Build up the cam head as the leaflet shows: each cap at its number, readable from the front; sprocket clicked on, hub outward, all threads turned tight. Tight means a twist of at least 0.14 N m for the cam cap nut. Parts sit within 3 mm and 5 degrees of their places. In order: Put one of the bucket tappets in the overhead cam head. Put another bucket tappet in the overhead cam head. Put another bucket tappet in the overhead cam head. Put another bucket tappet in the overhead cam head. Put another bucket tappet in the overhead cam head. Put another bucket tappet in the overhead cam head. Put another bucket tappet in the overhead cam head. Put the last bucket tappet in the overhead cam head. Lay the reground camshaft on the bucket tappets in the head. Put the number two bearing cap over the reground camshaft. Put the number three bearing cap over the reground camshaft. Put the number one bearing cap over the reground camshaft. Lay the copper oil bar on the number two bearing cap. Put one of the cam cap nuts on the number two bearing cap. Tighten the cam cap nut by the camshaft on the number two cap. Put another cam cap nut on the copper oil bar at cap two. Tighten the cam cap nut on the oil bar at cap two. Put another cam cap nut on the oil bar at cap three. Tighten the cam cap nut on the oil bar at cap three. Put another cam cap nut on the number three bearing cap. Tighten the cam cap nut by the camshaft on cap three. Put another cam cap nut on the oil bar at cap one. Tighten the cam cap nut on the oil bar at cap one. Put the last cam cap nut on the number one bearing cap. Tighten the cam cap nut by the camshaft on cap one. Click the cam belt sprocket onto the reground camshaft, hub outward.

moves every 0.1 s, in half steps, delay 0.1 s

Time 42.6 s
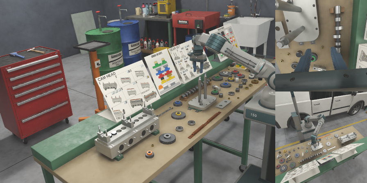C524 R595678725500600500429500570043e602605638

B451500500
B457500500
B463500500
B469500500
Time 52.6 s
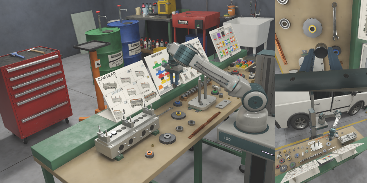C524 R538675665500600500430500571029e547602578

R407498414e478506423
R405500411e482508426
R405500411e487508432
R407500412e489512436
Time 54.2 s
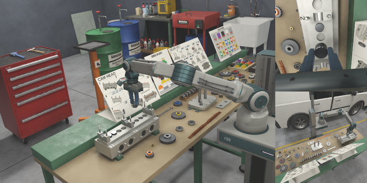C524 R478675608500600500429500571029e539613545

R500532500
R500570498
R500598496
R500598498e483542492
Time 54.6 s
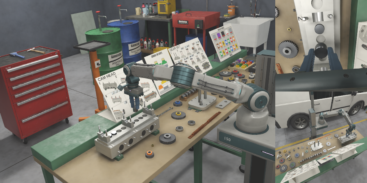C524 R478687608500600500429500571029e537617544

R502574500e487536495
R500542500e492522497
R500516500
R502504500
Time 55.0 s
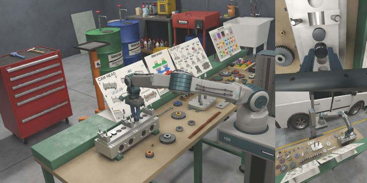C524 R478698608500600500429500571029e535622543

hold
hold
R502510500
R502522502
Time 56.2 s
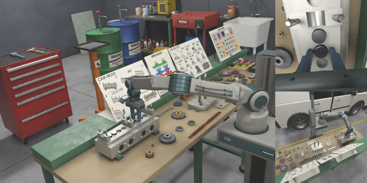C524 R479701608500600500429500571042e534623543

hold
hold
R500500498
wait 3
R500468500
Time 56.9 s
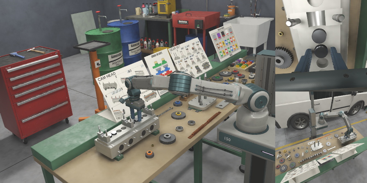C524 R479701608500600500429500571042e535623543

R502434502
R509402507e516456502
R523398514e518454504
R550424536e519452508
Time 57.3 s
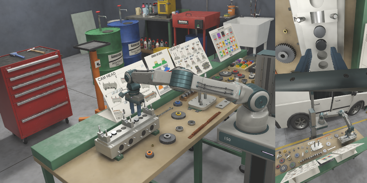C524 R480687609500600500429500571042e538615543

R584458559e521456512
R605480574e518460518
R610486576e517464526
R612488578e517466532
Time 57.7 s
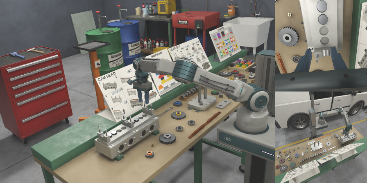C524 R497678621500600500429500570042e542606547

R612490578e516470540
R612490578e515472546
R612490576e515476550
R612490576e516478556
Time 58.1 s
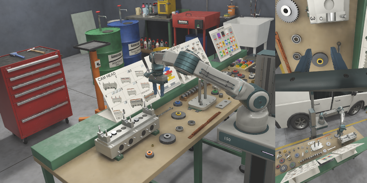C524 R521676637500600500429500570042e545600556

R612490578e517480562
R612490578e519482568
R612490578e521486571
R614490577e524488575
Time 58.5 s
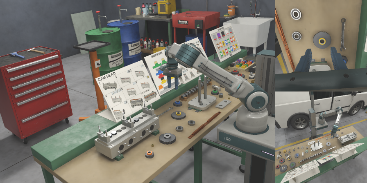C524 R544674654500600499429500570042e549596570

R614488577e528492579
R614488579e531494584
R616490581500500500503e537498588
R618492581e541502591
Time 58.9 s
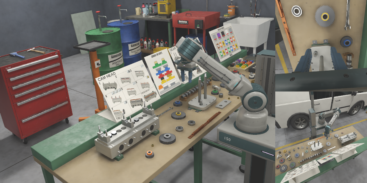C524 R568672670500600499429501570042e556595588

R616492579e546508591
R614494579e551512590
R612498576502500500500e555518588
R611500574e557522587
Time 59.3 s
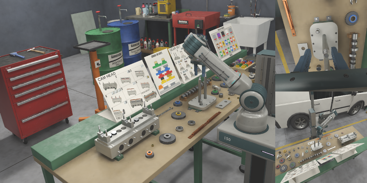C524 R591670687500600499429501570045e566597608

R605504572
R592518564
R583540555
R579574553
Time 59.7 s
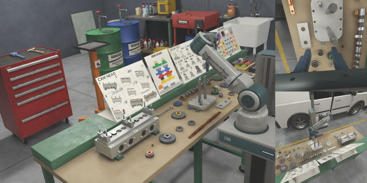C524 R612673701500600499429500570045e578603624

R579604555e548570574
R577618553e549582572
R568612545
R545588531
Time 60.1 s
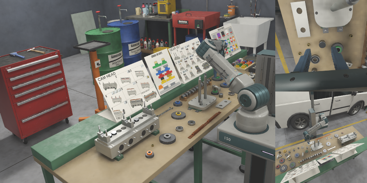C524 R628694712500600499429501570045e589619638

R522562516
R503532506
R500512500
hold
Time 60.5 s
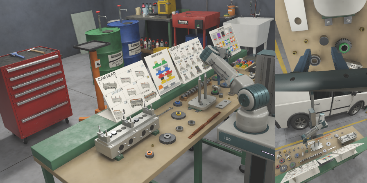C524 R633705716500600500429500570045e592624641

hold
hold
hold
R500498500
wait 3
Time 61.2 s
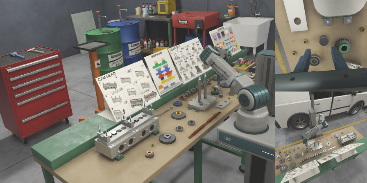C524 R633705715500600500429500570045e592623641

R495522508
R491548513
R493572511
R498576504
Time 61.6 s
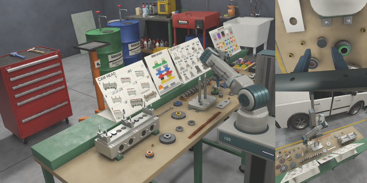C524 R631713717500600500429500570045e592629643

R500564498e497540510
R500546500
R500524500
hold
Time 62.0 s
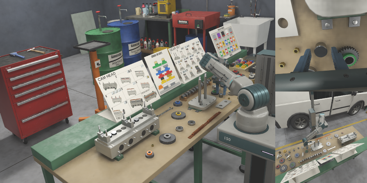C524 R631724717500600500429500570045e592635645

hold
R500498500500500500460
R500500500500500500460
R500500500500500500461
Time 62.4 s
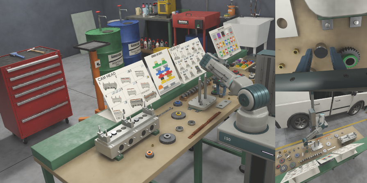C524 R631724717500600500429500570029e592635645

hold
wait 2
R500470500
R500434500
R496396498
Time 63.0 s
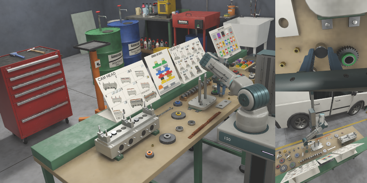C524 R631718718500600500429500570029e592631644

R491380491
R472376481e474432465
R453382467
R440388455
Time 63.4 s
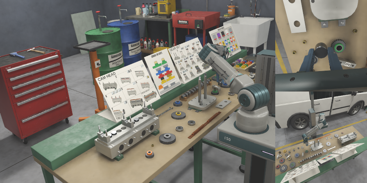C524 R626693714500600500429500570029e587617637

R435390451
R427388446e451434430
R422392443
R424428444
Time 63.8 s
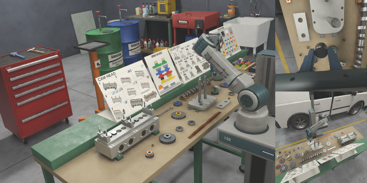C524 R611670703500600500429500570029e578602622

R426468444
R407494434e442476423
R386498419e432478406
R379500413e436480401
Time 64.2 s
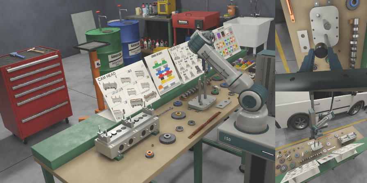C524 R592666689500600500429500570029e566596606

R386502415e446484404
R390506418e454490407
R390506418e459494409
R388508418e465498412
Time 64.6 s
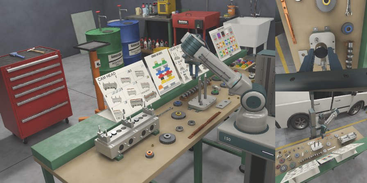C524 R569667671500600500429500570029e556593585

R390506420e469502416
R392508420e473506419
R392508420e476508423
R392508420e480512425
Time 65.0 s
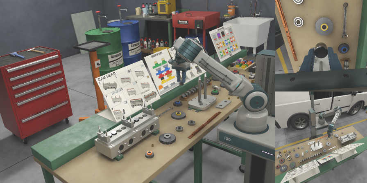C524 R546669654500600500429500570029e550594568

R390506420e481516430
R390506420e483518434
R390508420e484520440
R392508420e486522446
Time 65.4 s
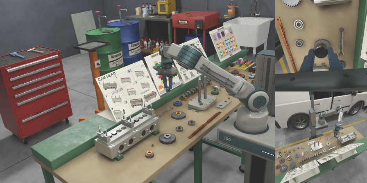C524 R524670637500600500429500570029e547598554

R392508420e487526452
R392508418e486528458
R392508418e486530464
R392506420500500500500e483532472
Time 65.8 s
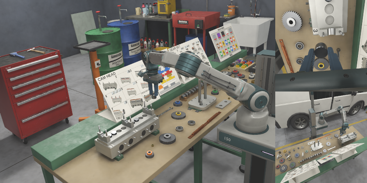C524 R501672620500600500429500570029e544604544

R392508420e482534478
R392508420e481536486
R392508420e478540496
R394508420e477542506
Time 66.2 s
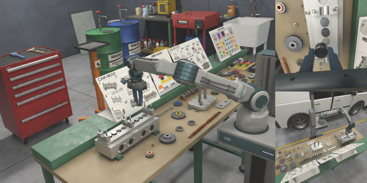C524 R478674603500600500429500571029e540612541

R399508425e476544514
R418506439
R442504458500500500500
R470500481
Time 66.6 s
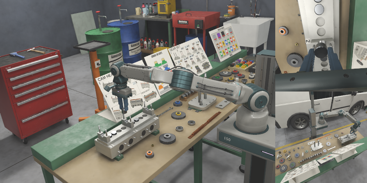C524 R461675590500600500429500570029e536620544

hold
R500500502
hold
R500500500
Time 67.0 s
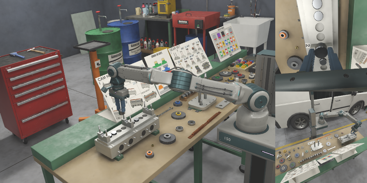C524 R460675589500600500429500571029e535620545

hold
R500510500
R502530498
R502558496
R500582496
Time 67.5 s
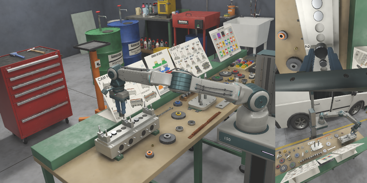C524 R460681589500600500429500571029e535622543

R500586498
R502572500
R502546498e493524491
R500528498e497518494
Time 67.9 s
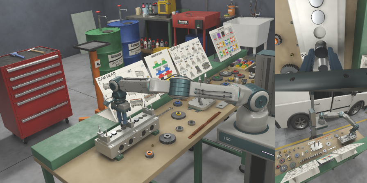C524 R460696589500600500429500571029e533628541

R498514500e498510498
hold
R500502500
hold
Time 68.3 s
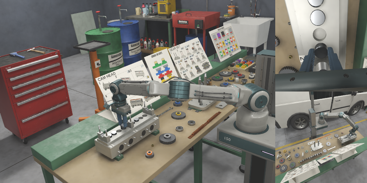C524 R460698589500600500429500571029e533630541

hold
R500506500
R500512500
R500518500
R500516500
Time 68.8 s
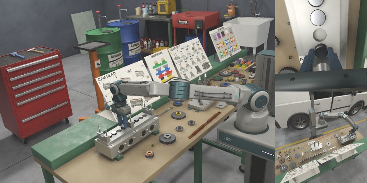C524 R460700589500600500429500571029e533631541

R500510500
hold
hold
R500502500500500500513
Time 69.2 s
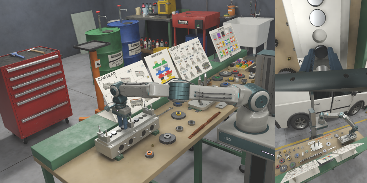C524 R460701589500600500429500571029e533631541

R500500500
hold
hold
R500498500500500498500
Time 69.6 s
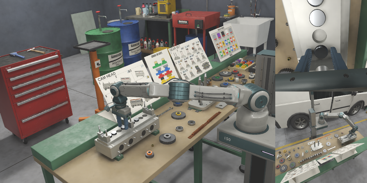C524 R460701589500600500429500571042e533631541

hold
hold
hold
R500470500
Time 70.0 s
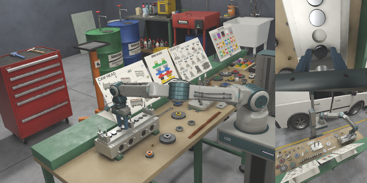C524 R460701589501600500429500571042e533631541

R500436500
R504400502
R515390510e515452506
R549422531
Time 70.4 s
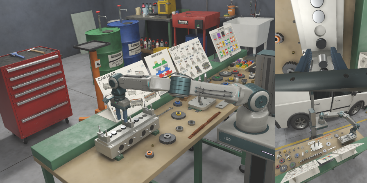C524 R461684590501600500429500570042e535623542

R585470553
R607496568
R613500572500500500500e522458484
R613500572e519464494
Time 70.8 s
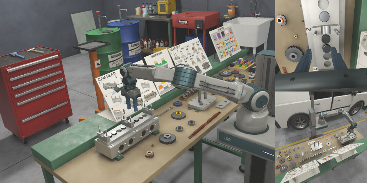C524 R481680602500600500429500570042e540612538

R613500572500500500503e518466504
R615500575e517464514
R615502575e514468524
R607512570e509476529
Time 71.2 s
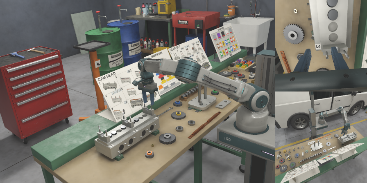C524 R504680618500600500429500570045e543605541

R602528565e502486534
R590550558500498500500e494500538
R583572553
R581590553
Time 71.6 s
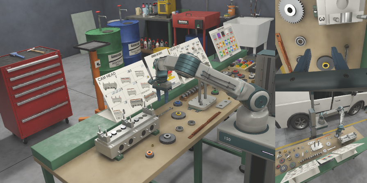C524 R524690630500600500428500570045e543604549

R581596553
R566580543e482530552
R545554529
R521526512
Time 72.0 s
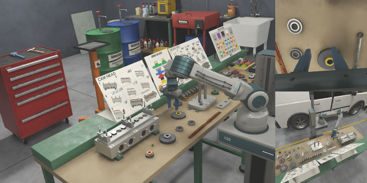C524 R537706639501600500428501570045e539610560

hold
hold
R500500500
hold
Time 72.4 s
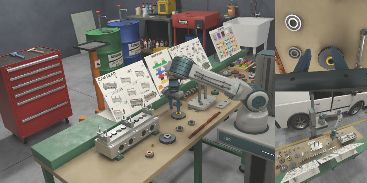C524 R539707640501600500428501570045e539610561

hold
B497500499
B487500499
R500498500 B471500498
B456500498
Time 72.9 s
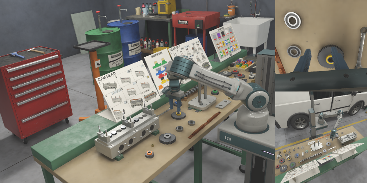C524 R542707643501600500428501570045e543610564

B446500497
B441500497
B440500497
B443500497
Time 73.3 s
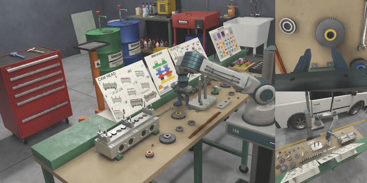C524 R559707661501600500429501570045e559610582

B451500498
B464500498
B479500499
hold
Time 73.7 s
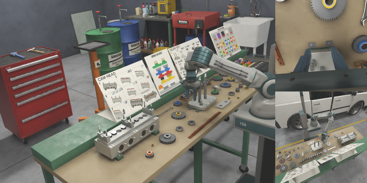C524 R571707673500600500429501571045e571610594

hold
hold
hold
hold
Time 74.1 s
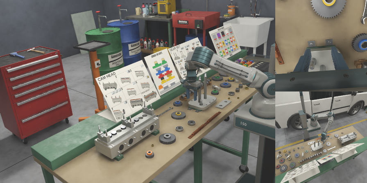C524 R571707673501600500429501571045e571610594

hold
R506466503
R513430507
R523396513e529450491
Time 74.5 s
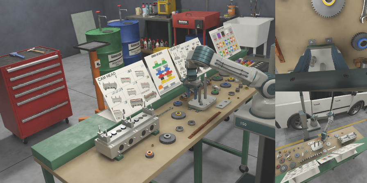C524 R572700673500600500429500571045e573606593

R530382517e533446493
R540372524e538442500
R551376532e541446512
R573418546e535462534
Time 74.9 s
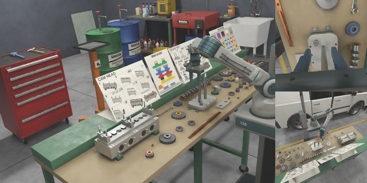C524 R580675678500600500429500571045e581594593

R592466558e526478557
R605496568e522488575
R611500570e525492583
R610504566e525496583
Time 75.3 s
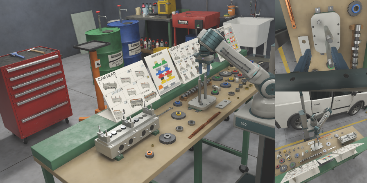C524 R600670691500600500429501571045e586591608

R604512563e525502581
R604538565502498500500e526516591
R607562570e529530604
R607576568e531538606
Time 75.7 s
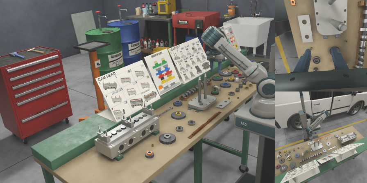C524 R622678705500600500429500570045e592594627

R602578563
R596578559
R594578558
R594580558e548560592
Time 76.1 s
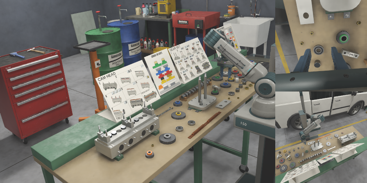C524 R643694718500600500429500570045e601603648

R596580559
R596580561
R592578558
R566566541
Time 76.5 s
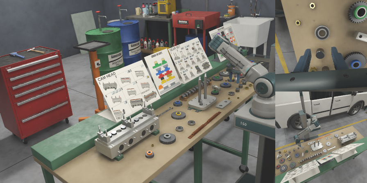C524 R663711730500600499429501570045e614617667

R534548524
R509526509
hold
hold
